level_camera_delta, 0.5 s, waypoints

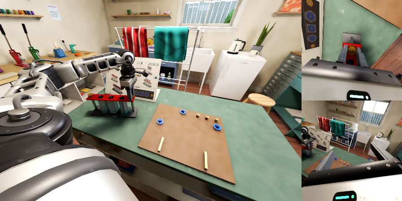R 354 6 74, -1 7 100, 91 -40 4, 110. L -109 330 469, 0 100 0, -19 0 -98, 26. Base. Head 41 38. Camera 464, 0 61 79, 100 0 0

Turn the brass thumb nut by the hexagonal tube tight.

L500500500500540500474 B500500500 E499500
